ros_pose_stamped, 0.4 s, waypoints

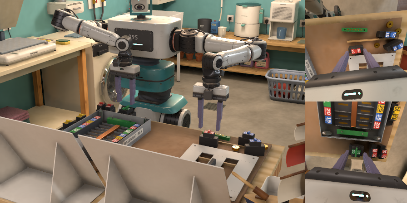R 292 39 109, 0 -1 -100, -5 -100 1, 58. L 370 466 98, -1 0 -100, -8 100 0, 58. Base. Camera 1817 979 749, -83 -44 -34, -46 89 -1
right_pose: {position: {x: 0.2921, y: 0.0390, z: 0.1094}, orientation: {x: 1.000, y: -0.024, z: -0.002, w: 0.003}}
right_gripper: {position: 0.0580}
left_pose: {position: {x: 0.3701, y: 0.4655, z: 0.0976}, orientation: {x: 0.038, y: -0.999, z: 0.000, w: 0.003}}
left_gripper: {position: 0.0581}
base: {forward: 0.0000, left: 0.0000, turn_left: 0.000}

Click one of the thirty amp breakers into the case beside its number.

right_pose: {position: {x: 0.2921, y: 0.0390, z: 0.0984}, orientation: {x: 1.000, y: -0.024, z: 0.000, w: 0.002}}
left_pose: {position: {x: 0.3700, y: 0.4650, z: 0.0981}, orientation: {x: 0.039, y: -0.999, z: -0.001, w: 0.002}}
base: {forward: -0.0003, left: 0.0000, turn_left: 0.000}
